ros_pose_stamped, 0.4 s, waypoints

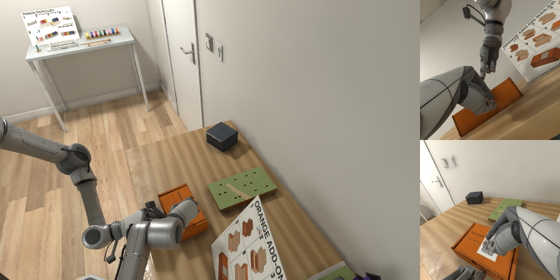R 602 -50 117, -13 66 -74, 98 19 0, 0, tips 17 41 134, 17 61 135, 7 47 80, -11 43 71. L 538 -45 40, 81 -8 -59, -58 6 -81, 0, tips 17 -40 135, 17 -60 135, 7 -47 80, -11 -43 71. Base. Camera 497 -608 908, 30 69 -66, 90 -43 -4
right_pose: {position: {x: 0.6023, y: -0.0496, z: 0.1174}, orientation: {x: -0.594, y: -0.720, z: -0.227, w: 0.278}}
right_gripper: {position: 0.0000}
right_thumb: {thumb_x: 0.0169, thumb_y: 0.0406, thumb_z: 0.1342}
right_index: {index_x: 0.0175, index_y: 0.0606, index_z: 0.1354}
right_middle: {middle_x: 0.0069, middle_y: 0.0471, middle_z: 0.0802}
right_ring: {ring_x: -0.0107, ring_y: 0.0434, ring_z: 0.0710}
left_pose: {position: {x: 0.5381, y: -0.0450, z: 0.0397}, orientation: {x: -0.597, y: 0.661, z: -0.337, w: 0.305}}
left_gripper: {position: 0.0000}
left_thumb: {thumb_x: 0.0168, thumb_y: -0.0404, thumb_z: 0.1346}
left_index: {index_x: 0.0174, index_y: -0.0601, index_z: 0.1354}
left_middle: {middle_x: 0.0066, middle_y: -0.0472, middle_z: 0.0801}
left_ring: {ring_x: -0.0108, ring_y: -0.0434, ring_z: 0.0712}
base: {forward: 0.0000, left: 0.0000, turn_left: 0.000}

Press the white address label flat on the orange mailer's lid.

right_pose: {position: {x: 0.6241, y: -0.0477, z: 0.1076}, orientation: {x: -0.597, y: -0.716, z: -0.219, w: 0.289}}
right_thumb: {thumb_x: 0.0170, thumb_y: 0.0409, thumb_z: 0.1341}
right_index: {index_x: 0.0174, index_y: 0.0609, index_z: 0.1362}
right_middle: {middle_x: 0.0069, middle_y: 0.0471, middle_z: 0.0798}
right_ring: {ring_x: -0.0107, ring_y: 0.0434, ring_z: 0.0711}
left_pose: {position: {x: 0.5379, y: -0.0452, z: 0.0398}, orientation: {x: -0.597, y: 0.661, z: -0.337, w: 0.305}}
left_gripper: {position: 0.0002}
left_thumb: {thumb_x: 0.0163, thumb_y: -0.0405, thumb_z: 0.1346}
left_index: {index_x: 0.0170, index_y: -0.0609, index_z: 0.1356}
left_ring: {ring_x: -0.0108, ring_y: -0.0434, ring_z: 0.0715}
